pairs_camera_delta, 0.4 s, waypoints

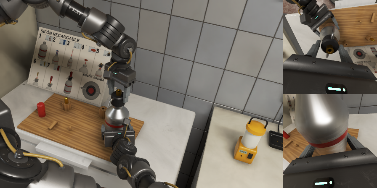R -102 136 1105, -20 -32 93, 98 -2 20, 96. L -85 5 1009, -10 81 58, -78 -43 46, 60. Base. Camera 842, 10 -81 -58

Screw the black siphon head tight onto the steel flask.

R: position x=+0 y=+0 z=+0 grip=-10 | L: position x=+1 y=-4 z=-3 rotation rx=+1.4 ry=-10.9 rz=-7.9 grip=+4 | base forward=+0 left=+0 turn_left=+0.0
